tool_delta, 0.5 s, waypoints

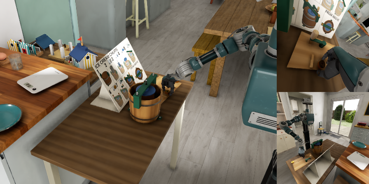R 183 870 1282, 0 100 0, -57 0 82, 25, tips 15 19 125, 15 75 125, 6 43 74, -10 40 66, -21 39 59. Base. Camera 890, 1 56 83, 100 -2 0

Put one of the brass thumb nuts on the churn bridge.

R500500501500500500488t500508500i500492500m501500501r500500499l500501499 B500500500
